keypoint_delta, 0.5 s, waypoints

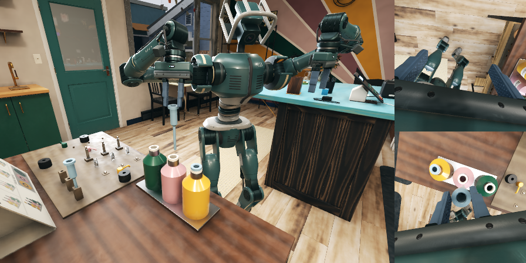R -75 148 589, -4 96 -29, -99 1 17, 34. L 452 113 725, 0 100 0, -73 0 -68, 110. Base. Camera 1307, 1 38 92, 100 -2 0

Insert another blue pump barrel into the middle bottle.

R495510477467501506534500495 L500500500 B500500500
